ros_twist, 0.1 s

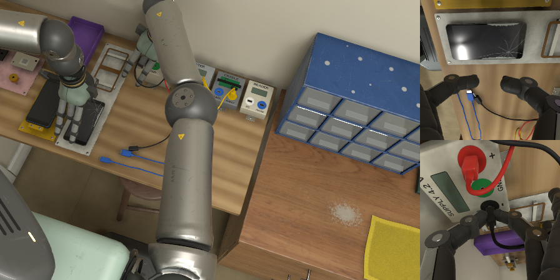R 683 65 89, 4 29 -96, -98 18 2, 4, tips 0 -11 142, 23 78 145, 0 11 146, -23 79 145. L 473 157 108, -1 0 -100, 99 -10 -1, 24, tips 0 22 129, 23 -99 132, 0 -20 131, -23 -102 129. Base. Camera 76 -232 1126, 38 4 -92, 31 -95 9

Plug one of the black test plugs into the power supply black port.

right_twist: {linear: {x: 0.000, y: 0.000, z: 0.000}, angular: {x: 0.00, y: 0.00, z: 0.00}}
right_gripper: {position: 0.000}
right_thumb: {thumb_x: 0.000, thumb_y: 0.000, thumb_z: 0.000}
right_index: {index_x: 0.000, index_y: 0.000, index_z: 0.000}
right_middle: {middle_x: 0.000, middle_y: 0.000, middle_z: 0.000}
right_ring: {ring_x: 0.000, ring_y: 0.000, ring_z: 0.000}
left_twist: {linear: {x: 0.000, y: 0.000, z: 0.000}, angular: {x: 0.00, y: 0.00, z: 0.00}}
left_gripper: {position: 0.024}
left_thumb: {thumb_x: 0.000, thumb_y: 0.000, thumb_z: 0.000}
left_index: {index_x: 0.000, index_y: 0.000, index_z: 0.000}
left_middle: {middle_x: 0.000, middle_y: 0.000, middle_z: 0.000}
left_ring: {ring_x: 0.000, ring_y: 0.000, ring_z: 0.000}
cmd_vel: {linear: {x: 0.000, y: 0.000}, angular: {z: 0.00}}
